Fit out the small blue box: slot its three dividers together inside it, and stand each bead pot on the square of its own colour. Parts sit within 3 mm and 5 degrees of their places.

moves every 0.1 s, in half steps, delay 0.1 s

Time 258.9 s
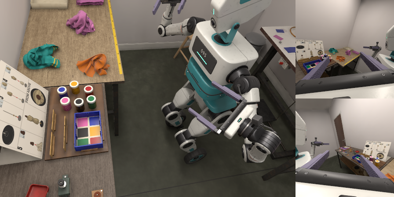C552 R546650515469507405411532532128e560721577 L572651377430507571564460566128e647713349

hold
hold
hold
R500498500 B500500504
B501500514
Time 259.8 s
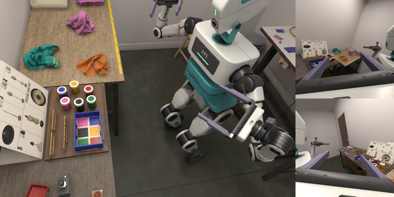C552 R541650504481507402408532521128e548721567 L583652371422507563555460573128e661713351

B505500567
B505501571
B505501573
B505500573
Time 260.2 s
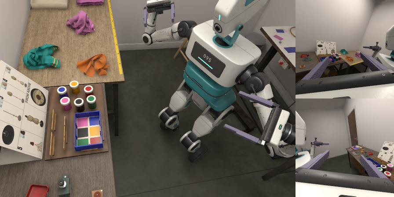C552 R535650483502507400405532500128e528721546 L605652362411507544538460583128e685713360

B505500571
B504500567
B504500560
B503500551
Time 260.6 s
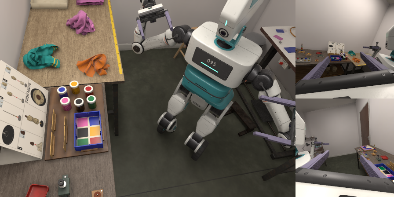C552 R533650462523507403407532480128e514721523 L627652358403507525520460589128e706713373

B503500540
R500500503 B502500528
B501500515
L497500500 B503500502
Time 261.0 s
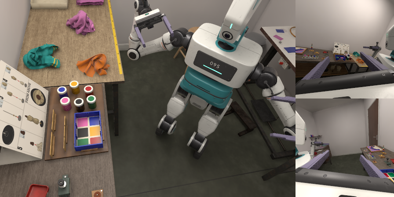C552 R534650453532507405409532472128e509721512 L637652358402507516512460591128e715713381

B511500490
B523500479
B535499470
R496500498 L496500498 B546499461
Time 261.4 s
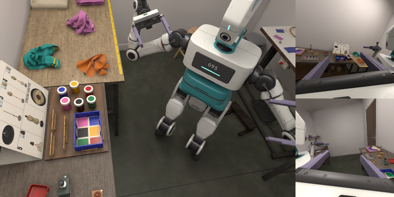C552 R528650451526507404408532477128e506721511 L626652350403507521517460590128e704713368

L494500499 B554498454
B559497449
R500502500 B561497446
B561497446
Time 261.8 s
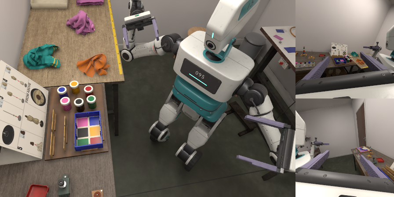C552 R511650446511507401406532492128e499721508 L591652331407507536531460586128e672713336

B558497449
B553497454
B545498460
B535499469
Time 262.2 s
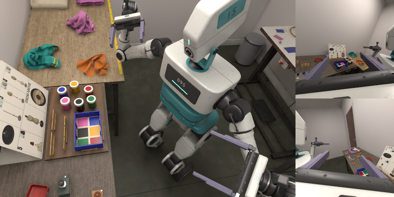C552 R494651444496507400405532506128e491721507 L556652318414507550543460581128e637713312

R502498501 L504498501 B523500479
B511500490
L506498501
hold
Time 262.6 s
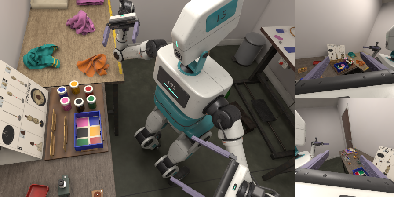C552 R489650444492507401406532509128e489721507 L547651316416507553546460579128e627713306

R501500498
hold
hold
hold
E496504
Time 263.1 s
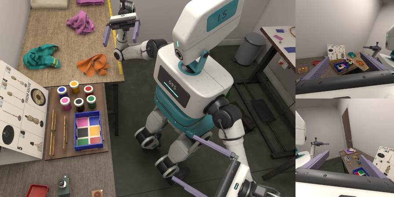C552 R489650443493507401406532509128e489721507 L548651316415507553546460579128e628713306

E476522
E445551
E415579
E399594
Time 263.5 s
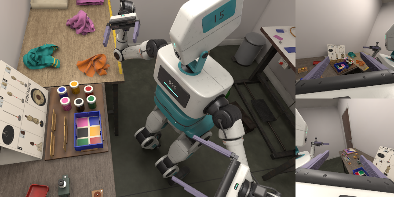C552 R489650443492507401406532509128e489721507 L548651316415507553546460579128e628713306

E403590
E428567
hold
hold
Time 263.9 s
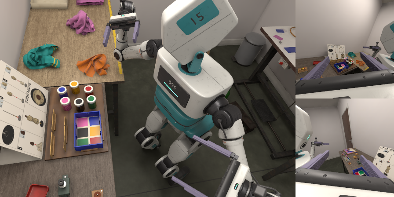C552 R489650443492507401406532509128e489721507 L548651316415507553546460579128e628713306

hold
hold
hold
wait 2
R482520486506496502460
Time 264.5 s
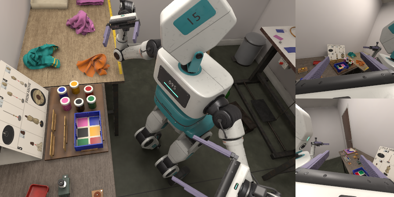C552 R489650443492507401406532509128e489721507 L548651316415507553546460579128e628713306

R464542472512494506460
R450560462516492508460
R442570456518490508500
R438574452518490510460
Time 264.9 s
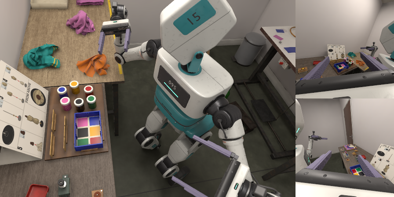C552 R479662435499518402404526506088e491725503 L548651316415507553546460579128e628713306

R436576452520492510460
R436574454520492510461
R436574456520490510500
R434574454520490510500
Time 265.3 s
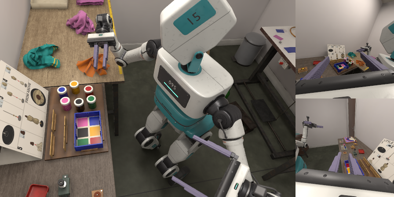C552 R465679425505532405402518501030e490726502 L548651316415507553546460579128e628713306

R434574454520492510500
R434572454520492510500e476486488
R434572456520492512500e470484482
R434572456520492512500e468480480
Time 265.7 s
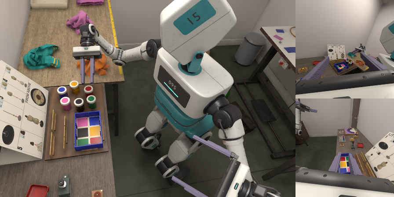C552 R451696415510547412401511495030e485722499 L548652316415507553546460579128e628713306

R434572456520492510500e466478474
R432572456520492510500e466478466
R432572454518492512500e466480458
R434572454520490512500e464480452
